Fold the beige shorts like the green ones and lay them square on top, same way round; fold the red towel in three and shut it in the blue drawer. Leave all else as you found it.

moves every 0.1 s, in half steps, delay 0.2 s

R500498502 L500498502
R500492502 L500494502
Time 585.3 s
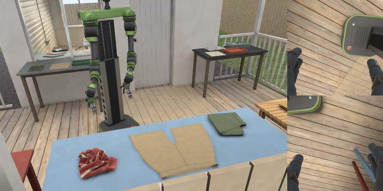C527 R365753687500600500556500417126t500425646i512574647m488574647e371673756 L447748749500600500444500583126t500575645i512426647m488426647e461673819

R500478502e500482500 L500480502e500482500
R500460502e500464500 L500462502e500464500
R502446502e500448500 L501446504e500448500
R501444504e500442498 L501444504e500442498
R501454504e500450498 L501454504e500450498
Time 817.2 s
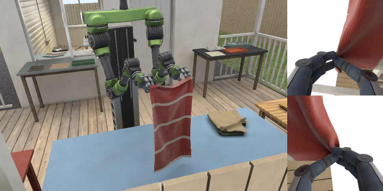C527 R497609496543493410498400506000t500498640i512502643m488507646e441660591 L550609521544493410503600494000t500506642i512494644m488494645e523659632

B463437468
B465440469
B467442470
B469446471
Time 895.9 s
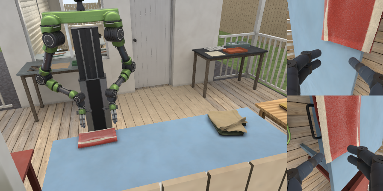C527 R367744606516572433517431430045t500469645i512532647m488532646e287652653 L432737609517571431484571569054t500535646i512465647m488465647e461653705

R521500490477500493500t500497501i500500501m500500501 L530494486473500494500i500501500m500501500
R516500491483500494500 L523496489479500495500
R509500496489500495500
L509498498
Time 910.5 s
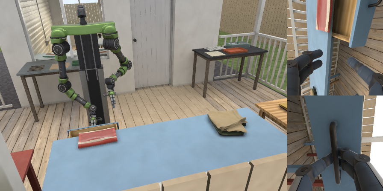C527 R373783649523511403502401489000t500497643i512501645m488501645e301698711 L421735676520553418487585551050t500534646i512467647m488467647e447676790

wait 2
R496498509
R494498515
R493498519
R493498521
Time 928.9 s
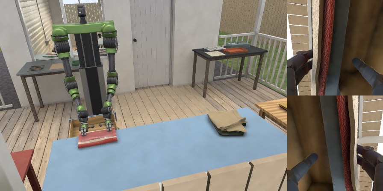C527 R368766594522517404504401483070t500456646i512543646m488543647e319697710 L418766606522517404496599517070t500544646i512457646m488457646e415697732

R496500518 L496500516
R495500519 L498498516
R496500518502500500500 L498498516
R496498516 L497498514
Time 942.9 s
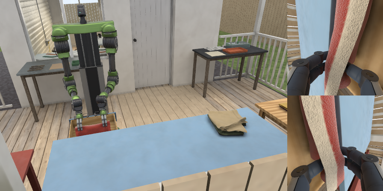C527 R356757611519557420513418444002t500493642i512512645m488512645e311699723 L407757622519558420487582556002t500507642i512488646m488489645e416698741

hold
hold
hold
hold
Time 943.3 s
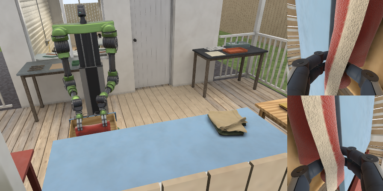C527 R356757611519557420513418444002t500493642i512512645m488512645e311699723 L407757622519558420487582556002t500507642i512488646m488489645e416698741

hold
hold
hold
hold
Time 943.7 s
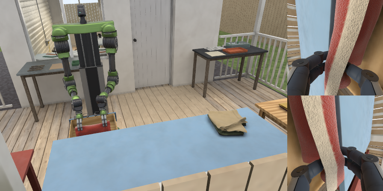C527 R356757611519557420513418444002t500493642i512512645m488512645e311699723 L407757622519558420487582556002t500507642i512488646m488489645e416698741

hold
hold
hold
hold
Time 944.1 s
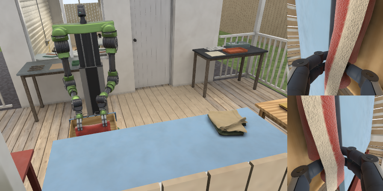C527 R356757611519557420513418444002t500493642i512512645m488512645e311699723 L407757622519558420487582556002t500507642i512488646m488489645e416698741

hold
hold
hold
hold
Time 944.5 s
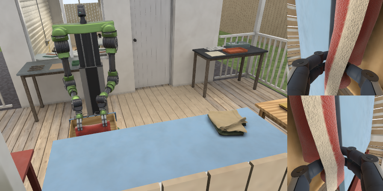C527 R356757611519557420513418444002t500493642i512512645m488512645e311699723 L407757622519558420487582556002t500507642i512488646m488489645e416698741

hold
hold
hold
hold
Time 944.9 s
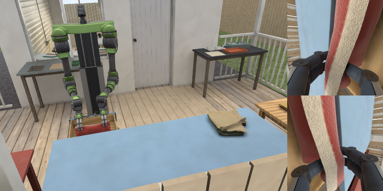C527 R356757611519557420513418444002t500493642i512512645m488512645e311699723 L407757622519558420487582556002t500507642i512488646m488489645e416698741

hold
hold
hold
hold
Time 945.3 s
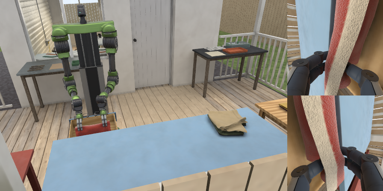C527 R356757611519557420513418444002t500493642i512512645m488512645e311699723 L407757622519558420487582556002t500507642i512488646m488489645e416698741

hold
hold
hold
hold
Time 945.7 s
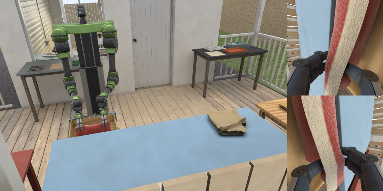C527 R356757611519557420513418444002t500493642i512512645m488512645e311699723 L407757622519558420487582556002t500507642i512488646m488489645e416698741

R500504502 L499504504
R500510502502500500500 L499510504
R499516504 L499518506502500500500
R499522506504500501500 L501522506
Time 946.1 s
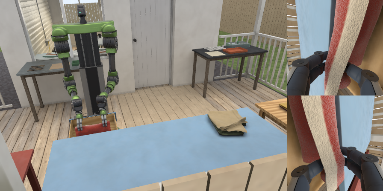C527 R356757611519557420513418444002t500493642i512512645m488512645e311699723 L407757622519558420487582556002t500507642i512488646m488489645e416698741

R498526510 L498526510504500501500
R496528516504500501500 L496526516503500503500
R495526523506500501500 L495526523505500503500
R492524533506500501500 L494524534506500501500
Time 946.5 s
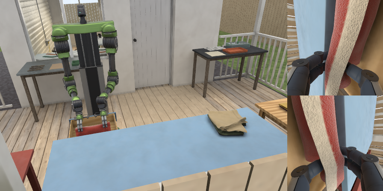C527 R356760611518558421513419443002t500493642i512512645m488512645e311699723 L406760623518558421487581557002t500507642i512488646m488489645e416698741

R491522537506500501500 L493522537506500501500
R491522539506500501500 L491522539506500501500
R491520539506500501500 L491522537506500501500
R491522537506500501500 L491524537506500501500
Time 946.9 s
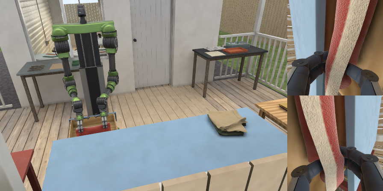C527 R355764615518561423514421441002t500492642i512512645m488512645e311699724 L405764627518561423486579559002t500507642i512488646m488489645e416699743

R491524537506500501500 L493524537506500501500
R492524535506500501500 L492524535506500501500
R492526535506500501500 L492524535506500501500
R492528533506500501500 L492526533506500501500
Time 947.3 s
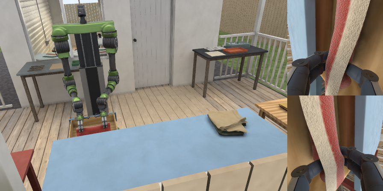C527 R354768621518563424514422439002t500492642i512512645m488512645e309699727 L404768633518563424486578561002t500507642i512488645m488489645e416699746

R493528531506500501500 L494528534506500501500
R493528531508500502500 L495528532506500501500
R493530531508500502500 L495530532508500502500
R493530531508500502500 L493530529508500502500
